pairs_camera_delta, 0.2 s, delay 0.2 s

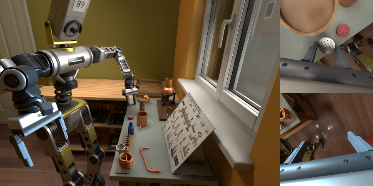R -268 159 455, 17 94 29, -34 33 -88, 110. L -60 81 1168, 12 97 19, -79 21 -58, 45. Base. Camera 579, 2 -93 -36

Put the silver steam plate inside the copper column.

R: position x=+0 y=+0 z=+0 | L: position x=+9 y=-99 z=-22 rotation rx=+0.2 ry=-9.4 rz=-3.8 grip=-6
